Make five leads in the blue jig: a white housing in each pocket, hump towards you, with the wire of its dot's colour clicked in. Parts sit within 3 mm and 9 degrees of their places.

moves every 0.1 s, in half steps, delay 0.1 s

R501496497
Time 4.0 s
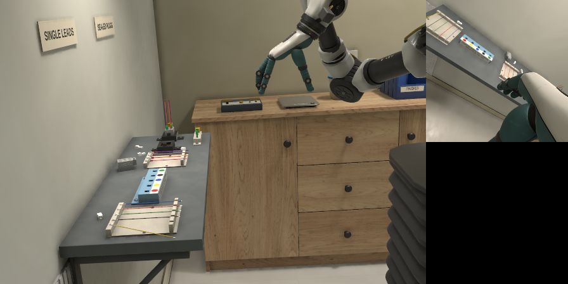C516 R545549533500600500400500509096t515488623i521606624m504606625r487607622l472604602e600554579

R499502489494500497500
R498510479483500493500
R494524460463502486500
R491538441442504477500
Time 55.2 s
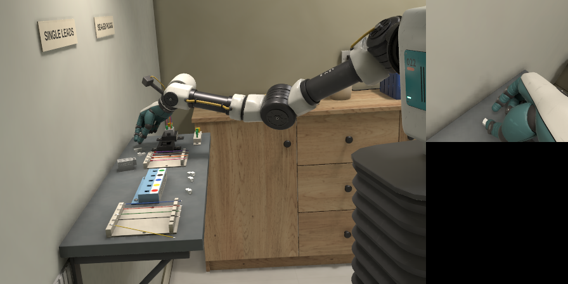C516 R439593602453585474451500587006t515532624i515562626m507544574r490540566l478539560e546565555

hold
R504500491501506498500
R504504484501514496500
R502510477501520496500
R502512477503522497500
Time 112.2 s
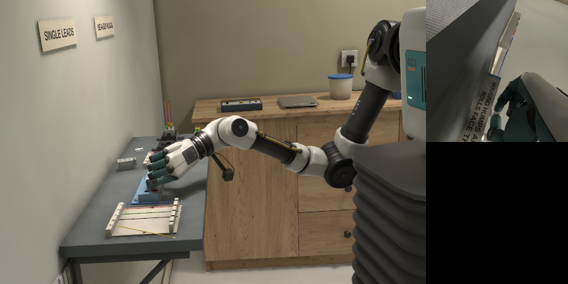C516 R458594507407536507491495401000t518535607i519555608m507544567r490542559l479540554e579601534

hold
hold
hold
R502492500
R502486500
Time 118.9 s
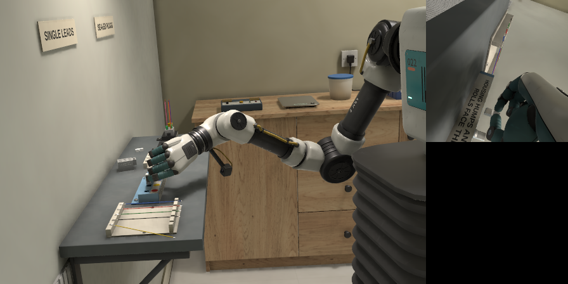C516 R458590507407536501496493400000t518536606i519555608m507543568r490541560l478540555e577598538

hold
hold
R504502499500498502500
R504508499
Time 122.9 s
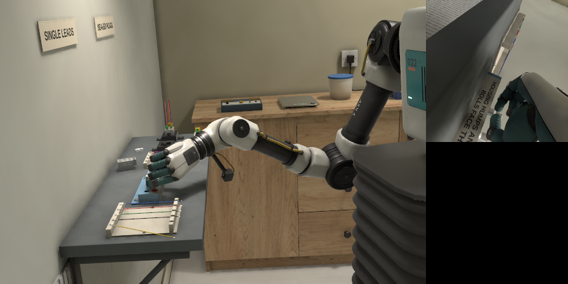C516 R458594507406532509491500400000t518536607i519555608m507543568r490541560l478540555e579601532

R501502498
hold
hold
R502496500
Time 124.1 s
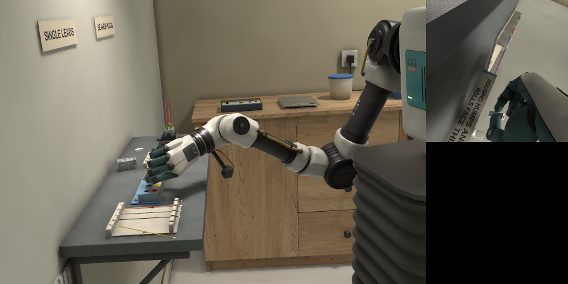C516 R458590507406532509491500400000t518536607i519555608m507543568r490541560l478540555e578601533

R501492498
hold
R501496498
hold
R504496499500500498500
R504496499498500492500
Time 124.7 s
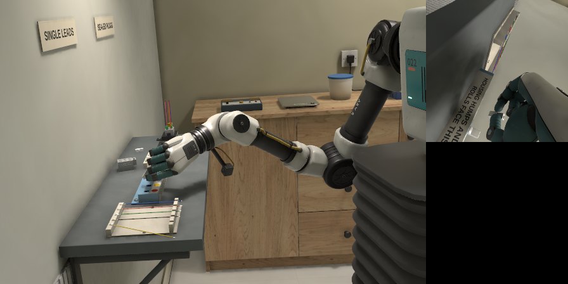C516 R458589507406532509491500400000t518536607i519555608m507543568r490541560l478540555e578600533

R501496498498500484500t499503498
R500498498498498476500
R500498498499498469500
R502498500498498466500
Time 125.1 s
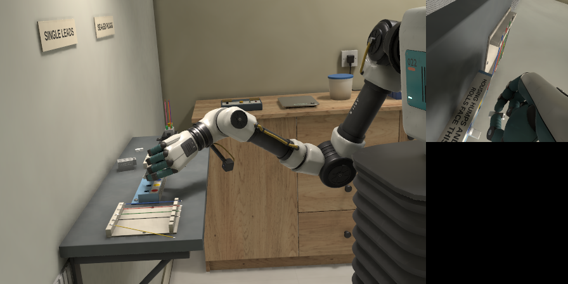C516 R458590507411544507492500400000t518536606i519556608m507543568r490541560l478540555e573598533

R501498498497500464500
R500498500497500462500
R500498498497498462500
R500496500497498464500
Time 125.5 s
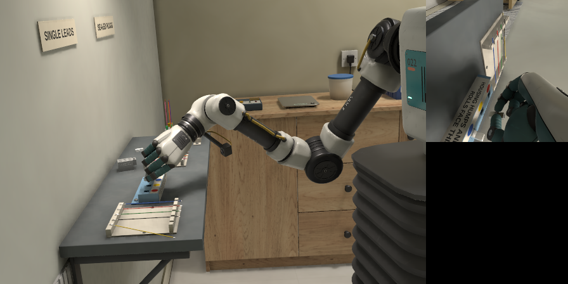C516 R459592507424565506492500400000t517536606i519556608m507543568r490541560l478540555e563594532

R502498500498498467500
R502498500497500472500
R501498498499500478500
R501496498499500486500
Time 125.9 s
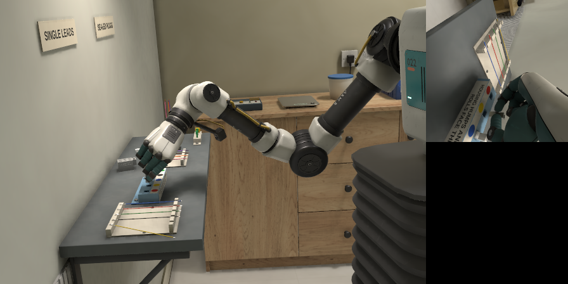C516 R459593507440580504493499400000t517536606i519556608m507543568r490541560l478540555e556589531

R501496498
hold
hold
R502500500492502494500
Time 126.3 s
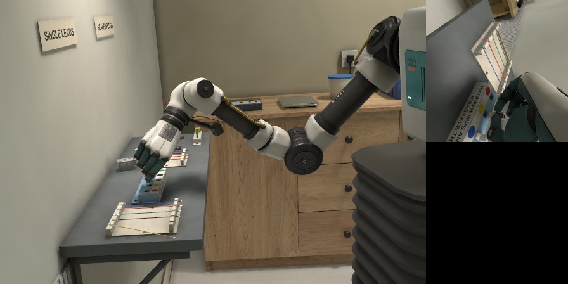C516 R459593507444582503493499400000t517536606i519556608m507543568r490541560l478540555e555588530

R502502501486502487500
R502504501487502489500
R502502500
R501504498500500498500
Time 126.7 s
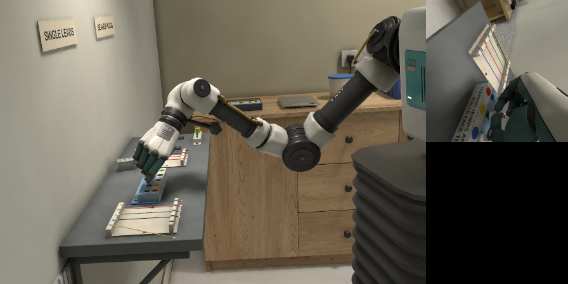C516 R459594507449586498491492401000t517536606i519556608m507543568r490541560l478540555e554587533

R501502498
R501500498500500500500
R501500498
R502502500
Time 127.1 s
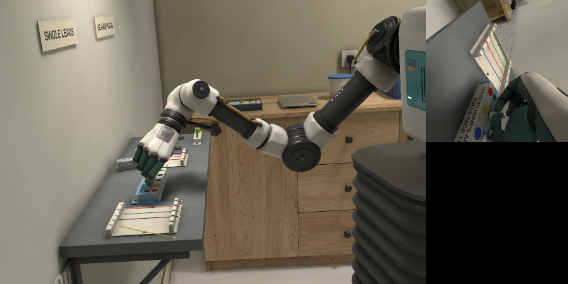C516 R459595507449586498491492401000t517536606i519556608m507543568r490541560l478540555e554587533

R504504499
R504504499
R501502498
hold
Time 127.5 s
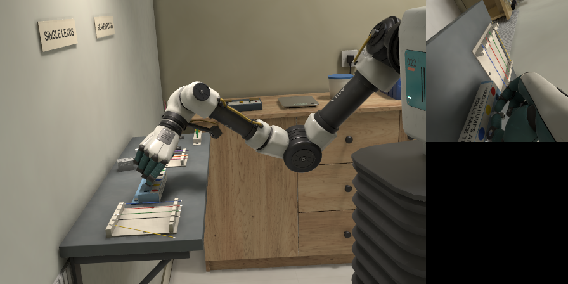C516 R459596507449586498491492401000t517536606i519556608m507543568r490541560l478540555e555588533

hold
hold
R504494499t501502499i500498499
Rt500501500i500499500
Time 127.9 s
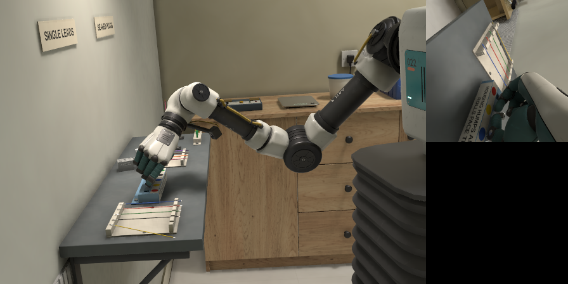C516 R459596507449586498491492401000t517536606i519556608m507543568r490541560l478540555e555588533

R504494499t500499500i500501500
R504492499t500496501i500503500
R504488499500502500500t500494500i500506500
R503482503500504498500t500497500i499506500m500500502r500500502l500500502
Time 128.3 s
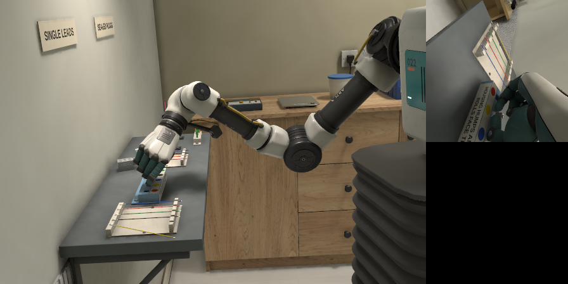C516 R460595507449586498491492401004t517532607i519559608m507544568r490541560l478540555e555588533

R497474519496518493500m500500504l501499503
R487466540491534488500m500500505r500500502
R476470568484556479500r500500502l501499502
R467478591481572472500r500500502l500500502
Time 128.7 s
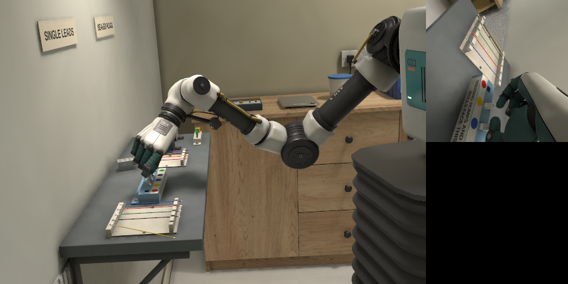C516 R457591515457590503469488406006t517532607i518563608m507543573r490541563l479539558e553585537

R465490606476584469500i500500499m500500501r500500502
R464500612472590470500r500500502
R467504615468592473500
R469506617468594477500r500499501
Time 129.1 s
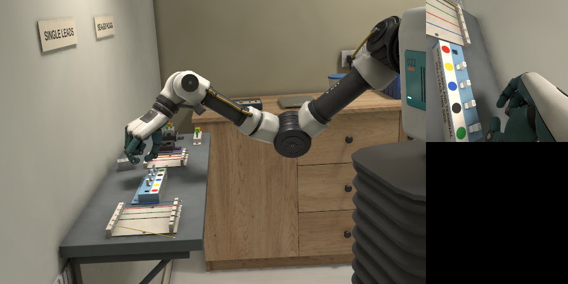C516 R451591537480598503419486443006t517532607i518563608m507543574r490541566l479539559e550579544

R474508618467594482500
R476510619466594486500
R480510625463594493500
R484510626465594499500
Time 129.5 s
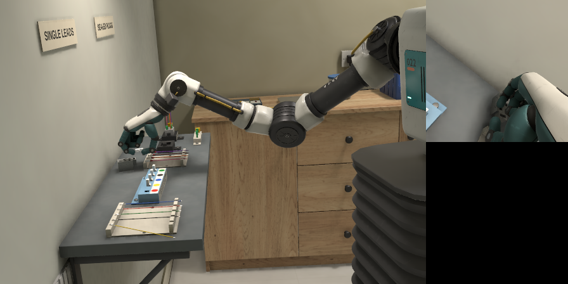C516 R445593560489599488401489506006t517532607i518563608m507543574r490540566l479539559e549574549

R486510627464594503500
R490508624463592509500
R494506617464586513500
R498506608469578516500
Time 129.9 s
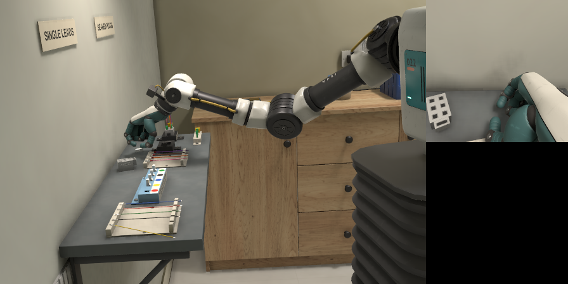C516 R442595585473593474423495564006t517532607i518563608m507543574r490540566l479539559e549570554

R499504581477558514500
R502502551486538510500
R504500524493520506500
R504498507
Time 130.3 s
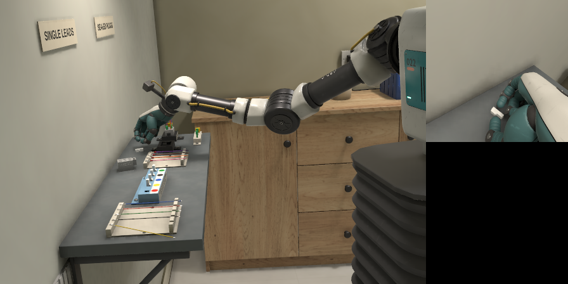C516 R441596597458587473446500584006t517532607i518563608m507543574r490540566l479539559e548568555

hold
hold
R501496498500500500500
hold
R502498500
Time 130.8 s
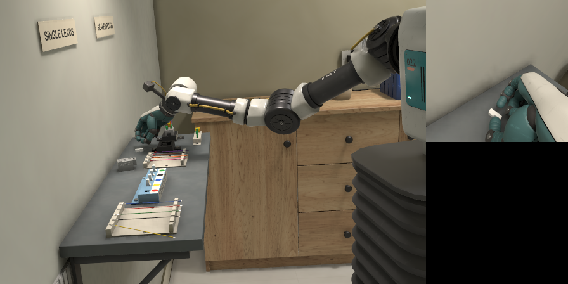C516 R441596597458587473447500585006t517532607i518563608m507543574r490540566l479539559e548568555

R502502501
R499510504
R498518507500498500500
R498520507
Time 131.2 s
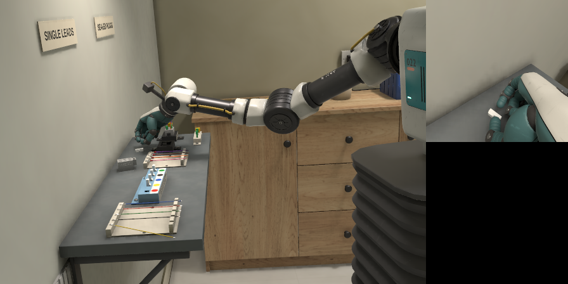C516 R440598598458587473447500585006t517532607i518563608m507543574r490540566l479539559e547567554

R499518504
R500514502
R502508500
hold
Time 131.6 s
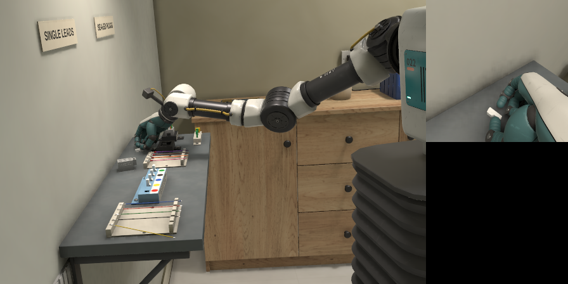C516 R440603600458587473446500584006t517532607i518563608m507543574r490540566l479539559e545566553

hold
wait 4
R505494497
hold
hold
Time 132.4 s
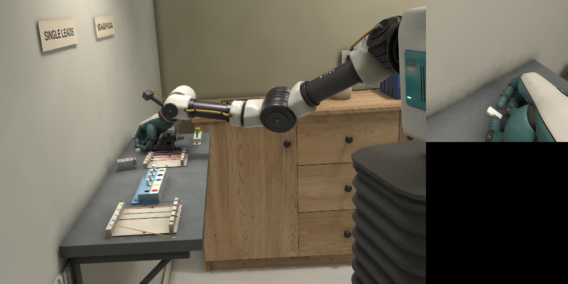C516 R440603599458587473446500584006t517532607i518563608m507543574r490540566l479539559e546566553

hold
Rt500505500i500495500
hold
Ri500495500
Ri500495500
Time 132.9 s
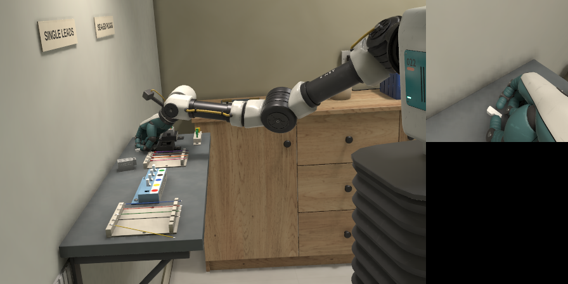C516 R440603599458587473446500584000t517536607i518559608m507543574r490540566l479539559e546566553

Ri501495500
Rt500501500i501495500
Rt500499499i500499499
Rt500502497i500498497m500500498r500501498l500500499
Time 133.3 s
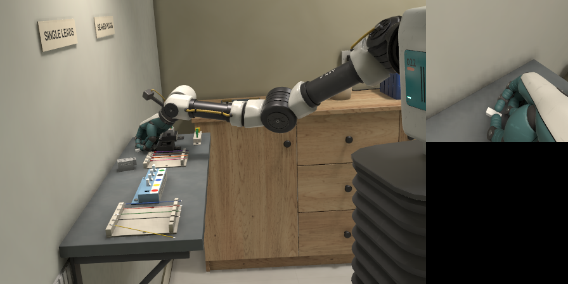C516 R440603599458587473446500584000t517536607i519555609m507543574r490540566l479539559e546566553

Rt501504497i501497497m500500497r500500497l501500497
Rt501503498m500500497r500500497
Rt501503499i501496499m500500497r500500497l501501497
R503492497t500503499m500500497r500500497
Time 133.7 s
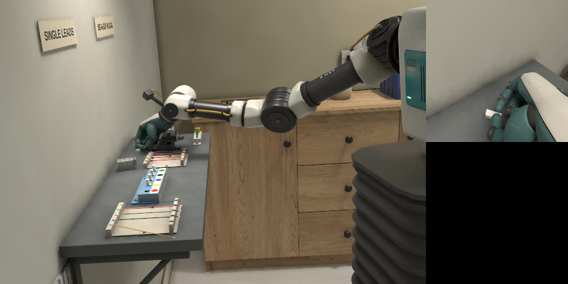C516 R440603600458587473446500584000t518536605i520554607m507543571r490540563l479539557e546566553

R503486497m500500497r500500497l500500498
R504478499t500504498i500496498m500500497r500500497l500500498
R504474499m500500497l500500498
R503476497m500500497r500501497l500501498
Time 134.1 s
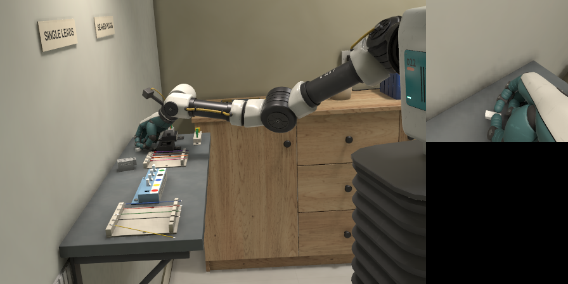C516 R440601600458587473446500584000t517536606i519554608m507543567r490540559l479540554e546566554

R503482497
Rm500501498l500501498
R504492499r499501499
hold
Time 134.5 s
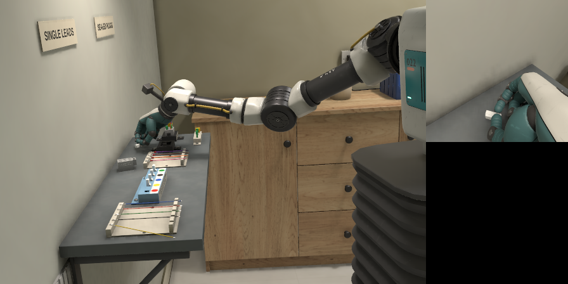C516 R440599599458587473446500584000t517536606i519554608m507544564r490541557l478541551e546566554

hold
Ri501495498m500501499r500502499l500501500
R502494493506496499500
R500490484513492495500
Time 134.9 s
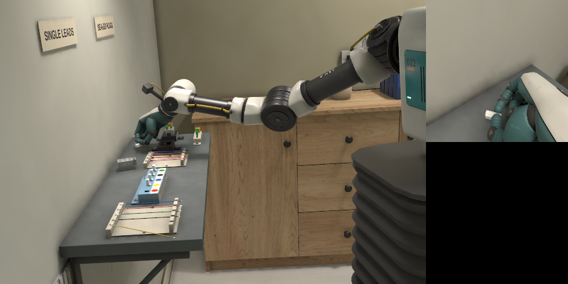C516 R440598599458587473446500584000t517536606i519553608m507545563r490543556l478542551e546566554

R497484464528482489500
R496478441545472481500
R497474420562462474500
R498470402572456468500
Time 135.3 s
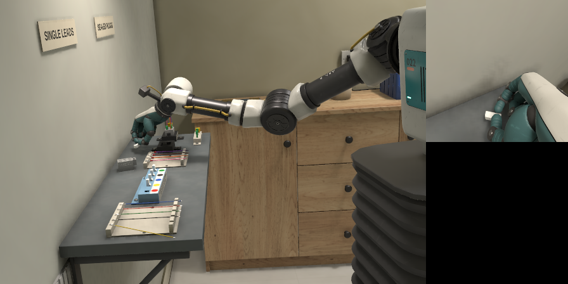C516 R439596592470595489434488574000t517536606i519553608m507545563r490543556l478542551e544569548

R503468390578456466500
R509466380580456466500
R516468372580456466500
R520468363578456464500
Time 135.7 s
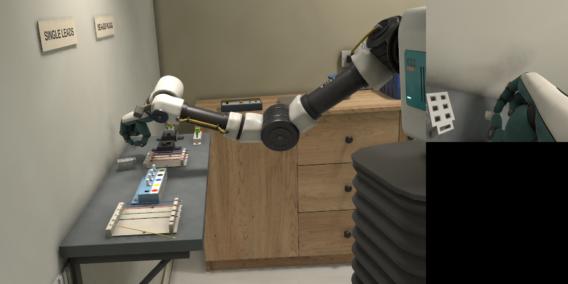C516 R441590572488593534412475539000t517536606i519553608m507545563r490543556l478542551e543578530

R526472364572458466500
R527476370564462468500
R525482395551472475500
R521486427537480483500
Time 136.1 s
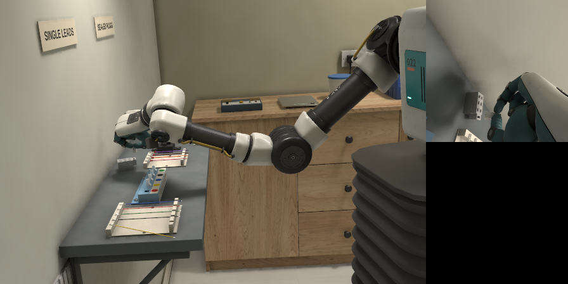C516 R445585547492570571401486503000t517536606i519553608m507545563r490543556l478542551e546584509

R515490459520488489500
R506494484
R503498495502500500500
R501498498
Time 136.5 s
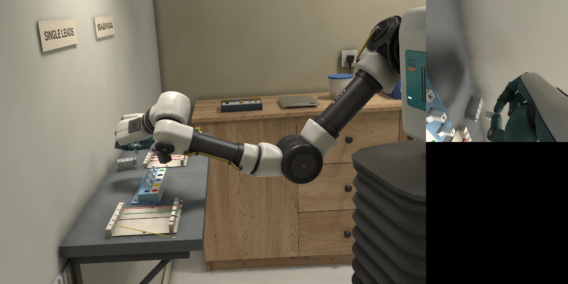C516 R447583540491561579400493495000t517536606i519553608m507545563r490543556l478542551e548585505

R501496498500500500500
hold
hold
hold
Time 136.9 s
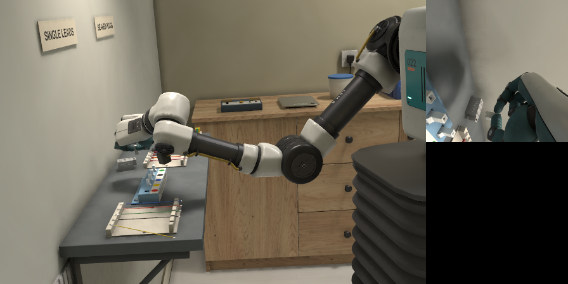C516 R447583540491560579400493495000t517536606i519553608m507545563r490543556l478542551e547585505

Rt502504499i501495497
R502498500
hold
hold
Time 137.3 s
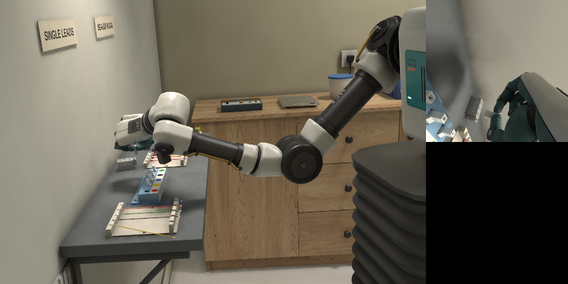C516 R447583540491561579400493495000t518535607i519553608m507545563r490543556l478542551e547585505

hold
B500501500
Rt500506497 B500507498
B501519495
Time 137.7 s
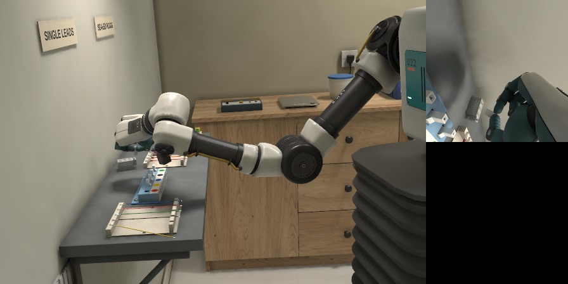C516 R447584540491561579400493495000t519535608i520551606m507545563r490543556l478542551e548585504

Ri500499499 B502534492
B502546490
B502555488
B503561487
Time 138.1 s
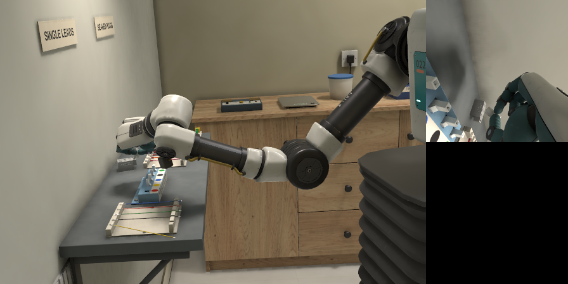C516 R451584529493561579400493497000t519536607i520551605m507545563r490543556l478542551e551585487

B503562486
B503560486
B502553487
B502544490
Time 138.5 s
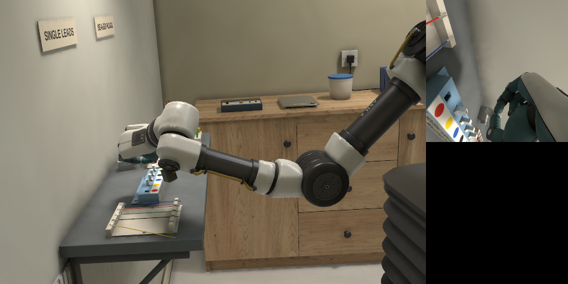C516 R456583509497560580400493501000t519536607i520551605m507545563r490543556l478542551e554585465

Rt500506496i500499501 B502533493
B501520495
hold
hold
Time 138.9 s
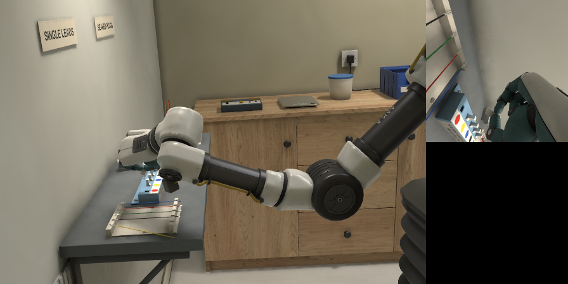C516 R459583500498560580400493503000t518536607i519552607m507545563r490543556l478542551e555585457

B500500500
B504504500
B514511500
B523517500
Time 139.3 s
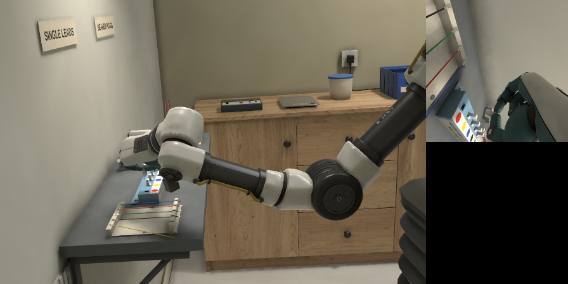C516 R458583501498561579400492503000t518537606i519554608m507545563r490543556l478542551e553585455

B526519500
Rt500504497i501495497 B522516500
B511508500
hold
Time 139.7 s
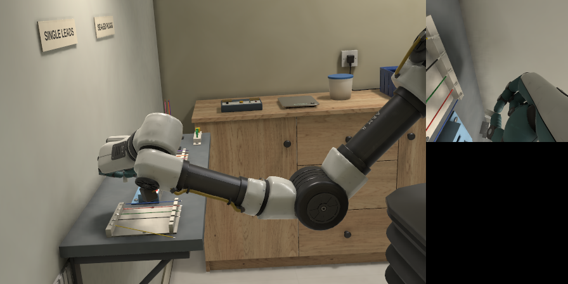C516 R447584491499560580400493503000t518537606i519554608m507545563r490543556l478542551e545585448

hold
hold
hold
hold
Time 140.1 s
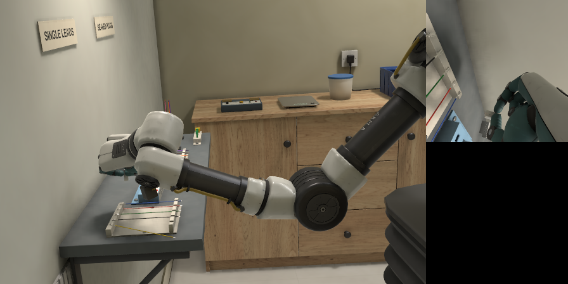C516 R449583493498561579400492504000t518536606i519553608m507545563r490543556l478542551e545585448

hold
hold
hold
hold
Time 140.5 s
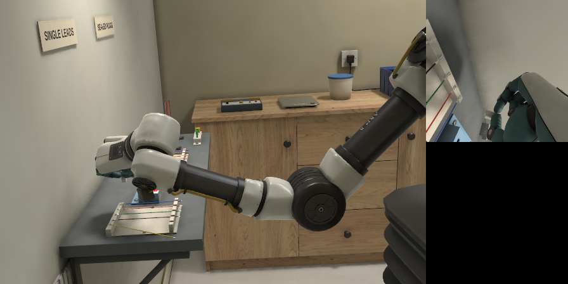C516 R448584492498561580400493503000t518536606i519553608m507545563r490543556l478542551e545585448

hold
R510502503502498499500
R518506511506496498500
R533516522510496499500
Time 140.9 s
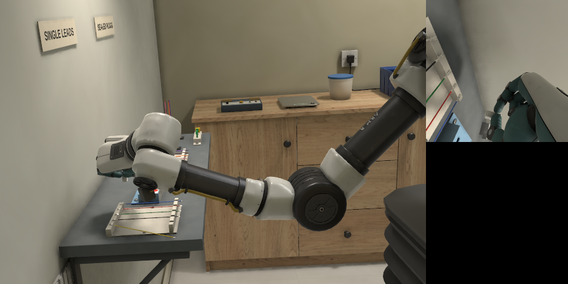C516 R449584492498560580400493503000t518536606i519553608m507545563r490543556l478542551e547587449

R542520530512494498500
R542526530510494499500
R533524522508496499500
R521518512t500504499i501495497
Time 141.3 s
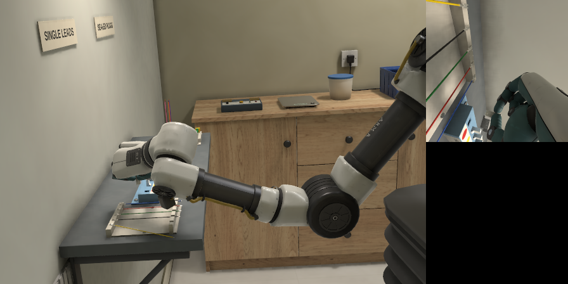C516 R456589498495554584400494498000t518536606i519553608m507545563r490543556l478542551e555593453

R510512505
R504504501
Rt500506498i501495497
hold
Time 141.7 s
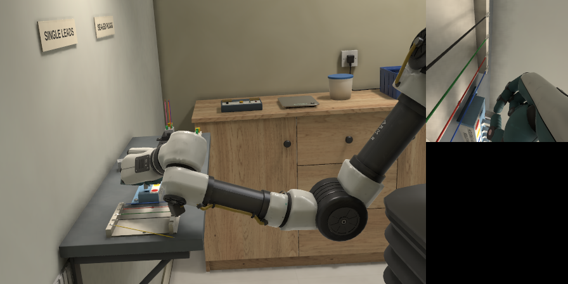C516 R458592500495553584400494498000t518536607i519553608m507545563r490543556l478542551e557594454

hold
R502498499501514497500
R502500499502530495500
R499502498504538494500
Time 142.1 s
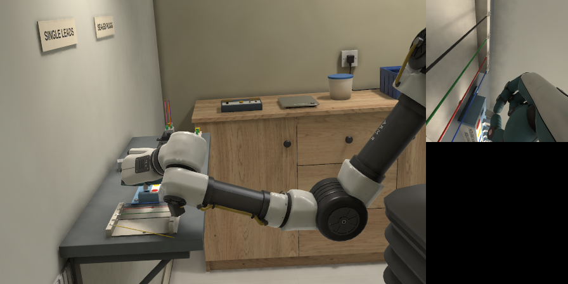C516 R459592500501553585400495504000t517536608i520552607m507545563r490543556l478542551e554592453

R499502498504536494500
R502502499503526497500
R501500497503514497500
R501502497t501506495i500499500
